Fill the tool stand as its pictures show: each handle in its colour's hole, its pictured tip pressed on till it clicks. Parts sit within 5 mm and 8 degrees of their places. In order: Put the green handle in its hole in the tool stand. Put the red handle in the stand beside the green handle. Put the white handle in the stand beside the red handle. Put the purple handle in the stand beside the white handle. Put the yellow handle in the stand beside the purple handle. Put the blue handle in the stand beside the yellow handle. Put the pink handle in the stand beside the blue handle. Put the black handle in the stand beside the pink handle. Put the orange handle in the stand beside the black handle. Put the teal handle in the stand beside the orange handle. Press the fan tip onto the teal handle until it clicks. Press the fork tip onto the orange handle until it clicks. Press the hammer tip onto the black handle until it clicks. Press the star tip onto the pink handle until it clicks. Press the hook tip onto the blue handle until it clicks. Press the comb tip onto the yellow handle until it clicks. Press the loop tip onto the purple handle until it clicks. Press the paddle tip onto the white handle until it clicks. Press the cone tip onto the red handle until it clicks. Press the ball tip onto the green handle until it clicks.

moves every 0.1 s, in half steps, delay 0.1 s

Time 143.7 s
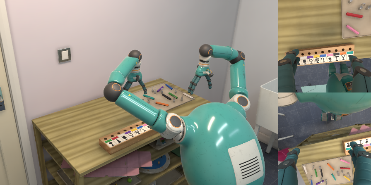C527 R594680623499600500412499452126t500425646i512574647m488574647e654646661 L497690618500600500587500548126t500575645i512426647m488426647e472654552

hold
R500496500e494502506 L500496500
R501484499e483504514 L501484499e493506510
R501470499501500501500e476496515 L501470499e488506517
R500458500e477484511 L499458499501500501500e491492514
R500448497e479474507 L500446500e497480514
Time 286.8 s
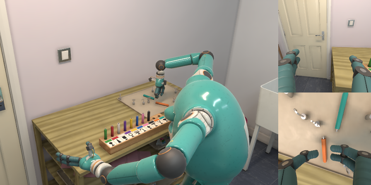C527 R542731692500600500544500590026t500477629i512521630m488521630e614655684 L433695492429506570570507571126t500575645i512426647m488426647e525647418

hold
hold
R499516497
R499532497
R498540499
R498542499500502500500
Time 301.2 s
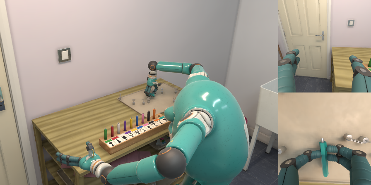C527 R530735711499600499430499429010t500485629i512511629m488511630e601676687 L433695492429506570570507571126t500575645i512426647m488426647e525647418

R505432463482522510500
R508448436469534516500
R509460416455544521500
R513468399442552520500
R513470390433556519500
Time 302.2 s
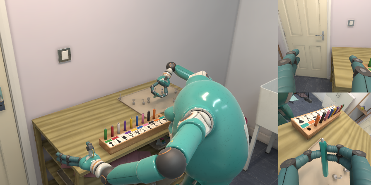C527 R534716658450553432414461533009t500485629i512511629m488511630e627706665 L433695492429506570570507571126t500575645i512426647m488426647e525647418

R509504385414524493500
R509504401424516492500
R506504421438510493500
R505504444457504496500
R503502466475502498500t500514491i500490495m500489495
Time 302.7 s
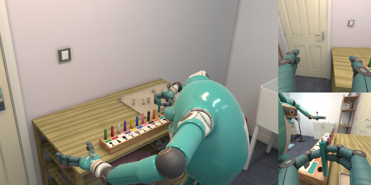C527 R536716633440508420420496560009t500485629i512511629m488511630e635719642 L434695492429506570570507571126t500575645i512426647m488426647e525647418

R501502484488500500500
hold
hold
hold
R499502502501500498500
R500506500
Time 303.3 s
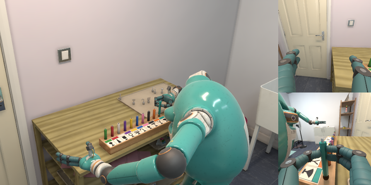C527 R536716631440504420420500560009t500485629i512511629m488511630e635720641 L433695492429506570570507571126t500575645i512426647m488426647e525647418

R498510499501500498500
R498512499
R500514500
R500516500
R501522503
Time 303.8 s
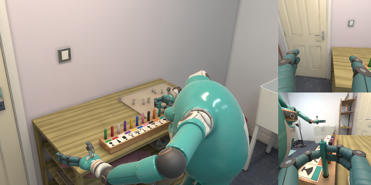C527 R536719631440505420420500560009t500485629i512511629m488511630e635721640 L433695492429506570570507571126t500575645i512426647m488426647e525647418

R500524504
R500524504
R501524503
R500520500
R499512502
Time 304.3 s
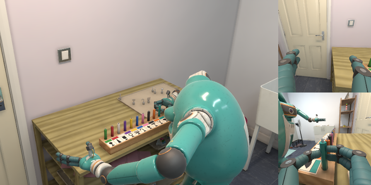C527 R536725632440505420420500560009t500485629i512511629m488511630e634722638 L433695492429506570570507571126t500575645i512426647m488426647e525647418

R499506502
hold
hold
hold
Rt500507496i500495498m500494497
Rt500501500i500499500m500499500
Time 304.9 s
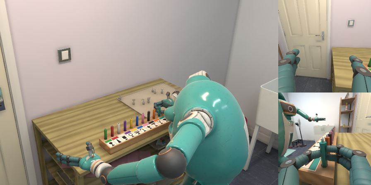C527 R536727632440505420420500560010t500485629i512511629m488511630e634723638 L434695492429506570570507571126t500575645i512426647m488426647e525647418

Rt500499500i500501500m500501500
Rt500498500i500503500m500503500
Rt500497499i500504500m500504500
Rt500494499i500508500m500508500
Rt500495500
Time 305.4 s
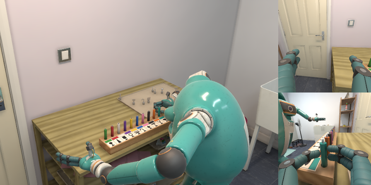C527 R536727632440505420420500560019t500480629i512516630m488516631e634723639 L433695492429506570570507571126t500575645i512426647m488426647e525647418

Rt500498500
hold
Ri500501501
hold
hold
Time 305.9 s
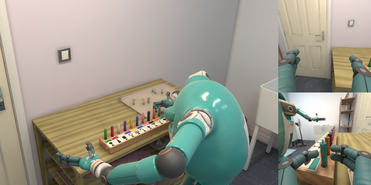C527 R536727632440505420420500560026t500478629i512521631m488521631e634723639 L433695492429506570570507571126t500575645i512426647m488426647e525647418

hold
R506490506
R510480511
R514472516
R516468520
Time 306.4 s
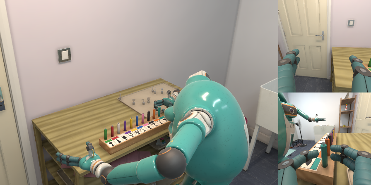C527 R537724634440505420420500560026t500478629i512521631m488521631e635722639 L433695492429506570570507571126t500575645i512426647m488426647e525647418

R513470520
R511476516
hold
R502496501
hold
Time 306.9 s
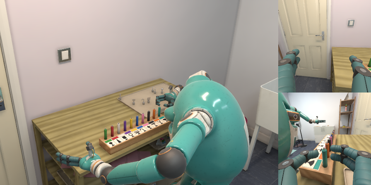C527 R540718638440505420420500560026t500478629i512521631m488521631e637718642 L433695492429506570570507571126t500575645i512426647m488426647e525647418

R500500500
B499500499
B491497489
B476492473
B463489459
B458488454
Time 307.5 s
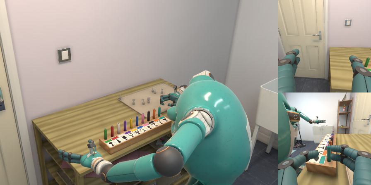C527 R555718641435505424424500565026t500478629i512521631m488521631e652718639 L438696503434506575575507565126t500575645i512426647m488426647e525647424

B462489459
B475492473
hold
hold
hold
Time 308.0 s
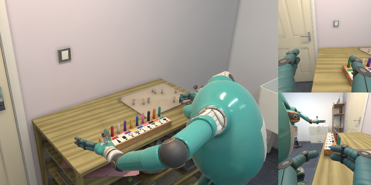C527 R576718644428505430430500572026t500478629i512521631m488521631e672718633 L448695516441506580580507559126t500575645i512426647m488426647e527647430

hold
hold
hold
hold
R495500502505500502500t500498501i500502500m500502500
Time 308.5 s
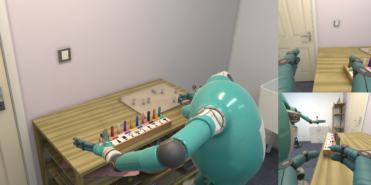C527 R575718644429505430430500572026t500478629i512521631m488521631e671718633 L447695516441506580580507559126t500575645i512426647m488426647e527647430

R490500507512500503500
R482498512522498505500t500499500
R471498516533496510500
R460498522545494513500
R450496528556490516500
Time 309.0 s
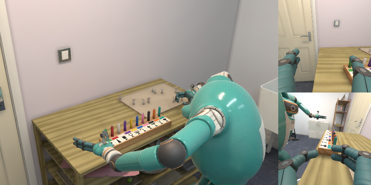C527 R569718648430518431429478567029t500477629i512523631m488523631e666719640 L448695516441506580580507559126t500575645i512426647m488426647e527647430

R439496534566484518500
R433496538574478521500
R427496542578472521500
R424496543581466520500
R424498543580460518500
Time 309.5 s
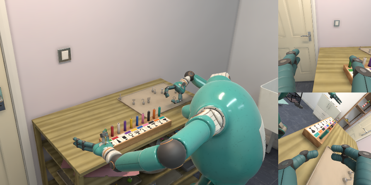C527 R551717658439551439428433516029t500477629i512523631m488523631e648715662 L448695516441506580580507559126t500575645i512426647m488426647e527647430

R425500541576454516500
R423504540573450513500
R422510542570446509500
R422516542565440507500
R424518543562436503500
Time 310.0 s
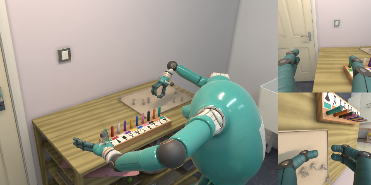C527 R530720670459581458449441437029t500477629i512523631m488523631e622701680 L448695516440506580580507559126t500575645i512426647m488426647e527647430

R422520542559432500500
R422520542556430496500
R423522540552428492500
R427522538544430489500
R433522534537436486500
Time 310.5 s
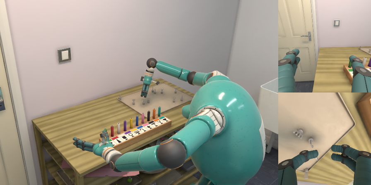C527 R510726682484597483504484401029t500477629i512523631m488523631e591689682 L447695516440506580580507559126t500575645i512426647m488426647e527647430

R441522529530444487500
R454520521523454488500
R465518515517464490500
R475512511511476494500
R484508506506486496500
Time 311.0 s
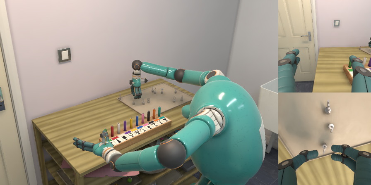C527 R499731689499600499541499409029t500477629i512523631m488523631e573684676 L447695516441506580580507559126t500575645i512426647m488426647e527647430

R493504501503492497500
hold
hold
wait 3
R498500499
hold
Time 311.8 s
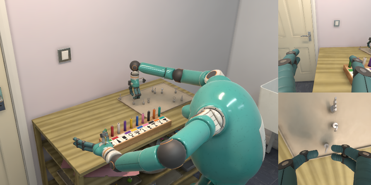C527 R498732689500600500545500411029t500477629i512523631m488523631e571683676 L448695516441506580580507559126t500575645i512426647m488426647e527647430

hold
hold
R499502497500498500500
R500506496500492500500
R500516496500488500500
R498526495500488500500
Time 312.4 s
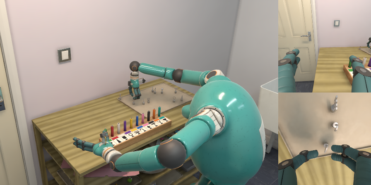C527 R498733688500600500549500413029t500477629i512523631m488523631e571684675 L448695516441506580580507559126t500575645i512426647m488426647e527647430

R498536495500490500500
R500544496500494500500
R501540498
R500534500
R499526502
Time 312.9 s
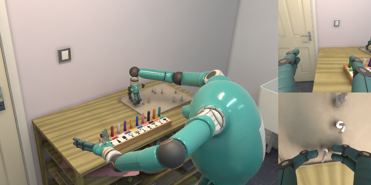C527 R498743687500600500553500415029t500477629i512523631m488523631e572688674 L448695516441506580580507559126t500575645i512426647m488426647e527647430

R500518500
R500508500
R500504500
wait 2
R500498500t500509500i500492500m500492500
R499494502t500512500i500488500m500488500
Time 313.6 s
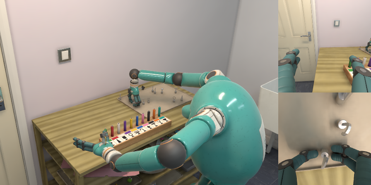C527 R498745687500600500553500415028t500477629i512522630m488522630e571689674 L448695516441506580580507559126t500575645i512426647m488426647e527647430

R499494502t500508500i500491500m500492500
Rt500500499i500500499m500500499
R500498500t500498500i500497500m500497500
Rt500497500i500499500m500498500
Rt500500499i500496499m500496499
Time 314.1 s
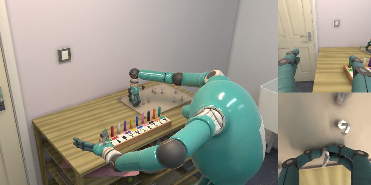C527 R498745687500600500553500415012t500484629i512514630m488513630e572689674 L448695516441506580580507559126t500575645i512426647m488426647e527647430

Rt500503500i500497500m500498500
Rt500502500i500499500m500499500
Rt500503499i500499499m500499499
Rt500504497i500497498m500497498
hold
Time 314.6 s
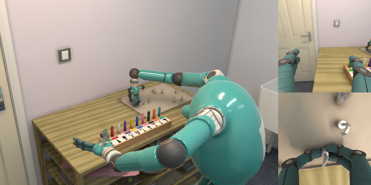C527 R498745687500600500553500415008t500486629i512511630m488511630e572689674 L448695516441506580580507559126t500575645i512426647m488426647e527647430

R500498500t500504498i500496498m500496499 L502500501t500496500i500504500m500504500
R500484500 L506500507500502500500t500488500i500512500m500512500
R501466498 L513500515500504500500t500488500i500512500m500512500
R502444496t500504499 L527502529500508500500t500490500i500511500m500511500
R505430493498498499500t500502500i500497499m500498499 L542504545500512500500t500493500i500511500m500511500
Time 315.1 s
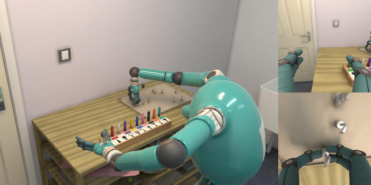C527 R498739687500600500553500415007t500487628i512511630m488510630e572686675 L450695519442506581582507557109t500564646i512438647m488438647e526648430

R515426480498494499500 L556502562500516500500t500494500i500511500m500511500
R526432461499488497500 L569502576500522500500t500495500i500510500m500510500
R543444438499482497500t500503499e533474525 L580504587500524500500t500494500i500504500m500504500
R553456419497478497500m500497499e543458532 L584506596500526500500t500493500i500503500m500503500
R563462407496476494500t500504498i500496498e541442531 L587504600500528500500t500499500i500503500m500503500
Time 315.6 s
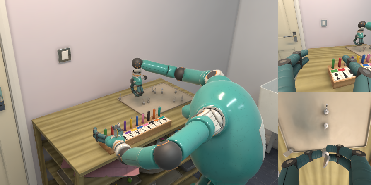C527 R505721677501600500562499422007t500486629i512511630m488510630e579678681 L468696539458506591591507542087t500554646i512450647m488450647e521652432

R565466402496474494500e533444523 L589504600500528500500t500488500i500514499m500514499
R566474400496472494500t500505498i500495498m500496498e526460516 L590504599500528500500t500497500i500501500m500501500
R567484398493472495500e517468510 L590504599500528500500t500490500i500506500m500506500e449542547
R566492400493472495500e511482505 L589506600500528500500t500502499i500494500m500494500e444544558
R562498403493474495500 L589504600500526500500e443544571
